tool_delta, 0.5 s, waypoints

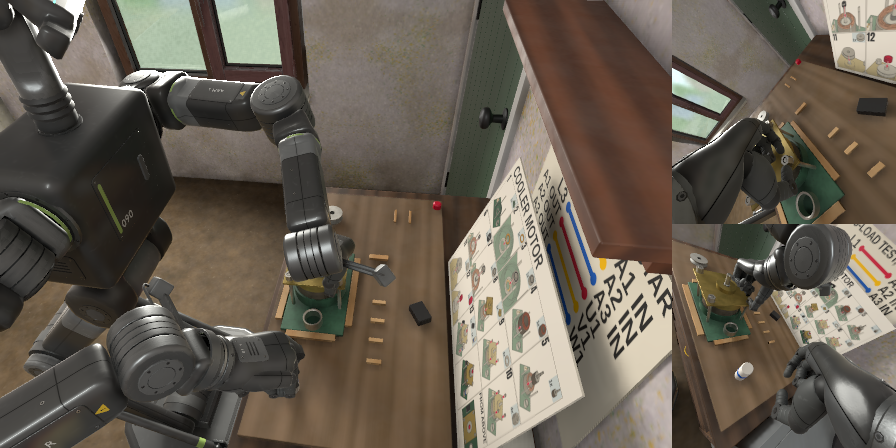R -111 580 275, -1 100 0, 89 1 45, 9, tips 17 30 106, 18 65 108, 6 43 74, -10 40 66, -21 39 59. L -21 641 498, -11 99 4, -31 1 -95, 10, tips 18 -29 106, 18 -64 108, 6 -44 74, -10 -40 66, -21 -39 59. Base. Camera 744, -2 70 71, 100 3 0

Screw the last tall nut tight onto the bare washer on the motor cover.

R500500500500500500501t500500500i501501500m500500500r500500500l500500500 L500500500500500500493t499499500i500509500m500500499r500500500l500500499 B500500500
